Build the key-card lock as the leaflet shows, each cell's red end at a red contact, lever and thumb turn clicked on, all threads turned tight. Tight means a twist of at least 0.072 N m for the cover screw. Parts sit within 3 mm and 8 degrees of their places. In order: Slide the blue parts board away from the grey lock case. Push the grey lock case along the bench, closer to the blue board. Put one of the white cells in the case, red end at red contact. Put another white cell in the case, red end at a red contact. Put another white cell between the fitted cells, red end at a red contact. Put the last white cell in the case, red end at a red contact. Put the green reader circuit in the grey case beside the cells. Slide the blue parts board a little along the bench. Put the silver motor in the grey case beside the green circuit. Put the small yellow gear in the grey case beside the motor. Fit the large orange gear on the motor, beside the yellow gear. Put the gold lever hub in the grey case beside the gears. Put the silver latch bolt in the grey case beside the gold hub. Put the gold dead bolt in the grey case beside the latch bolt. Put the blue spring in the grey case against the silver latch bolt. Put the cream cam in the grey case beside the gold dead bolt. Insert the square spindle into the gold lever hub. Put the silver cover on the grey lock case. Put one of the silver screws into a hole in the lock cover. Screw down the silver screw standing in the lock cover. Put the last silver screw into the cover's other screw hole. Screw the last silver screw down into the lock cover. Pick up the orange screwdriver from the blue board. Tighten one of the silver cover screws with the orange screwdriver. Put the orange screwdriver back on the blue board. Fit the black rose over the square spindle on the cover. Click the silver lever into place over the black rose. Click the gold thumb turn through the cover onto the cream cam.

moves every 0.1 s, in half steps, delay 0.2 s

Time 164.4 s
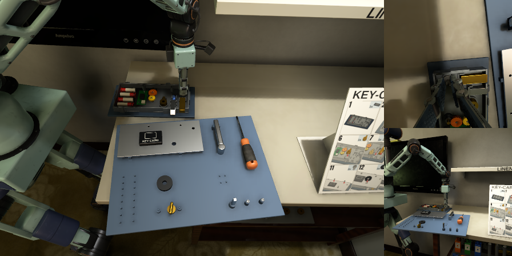C554 R498641395499600499516499401014e463522333

R506458458e480476461
R509476426500502502500
R514488400
R523494389
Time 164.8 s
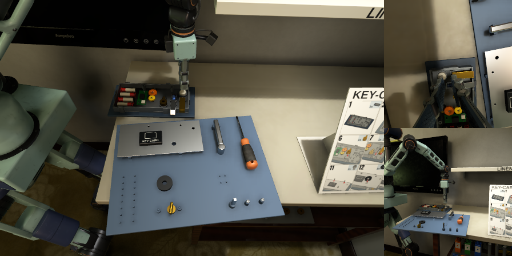C554 R499630388501600499516499401017e458516328

R529496387
R537496387500502500500e487498435
R543496390
R547496390
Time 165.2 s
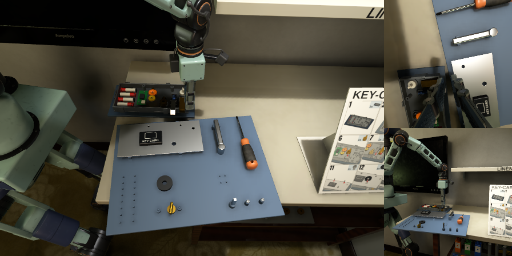C554 R504629364500600500515500401017e452511314

R545496392498502502500
R545496392
R547496390498502500500e496518450
R547494390
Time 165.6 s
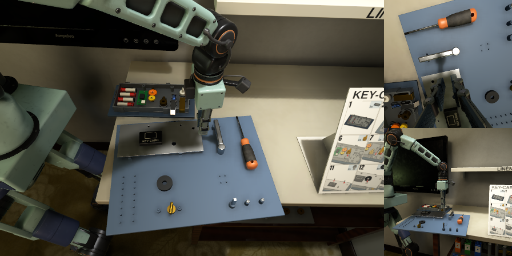C554 R514628340499600500514500401017e450513301

R547494390500502500500
R545496390
R545496392498502498500
R540496404498502498500
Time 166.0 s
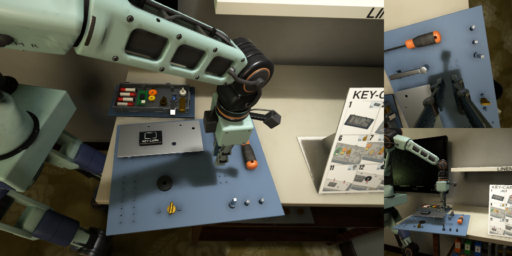C554 R524627315499600500512500401017e450517290

R531498423e507528470
R520512453
R511522478
R504518492
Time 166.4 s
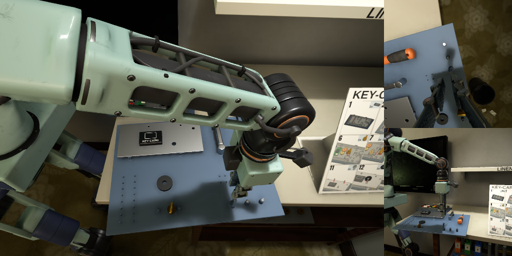C554 R531626296499600500512500401017e451523283

hold
hold
hold
R500514502500502500500
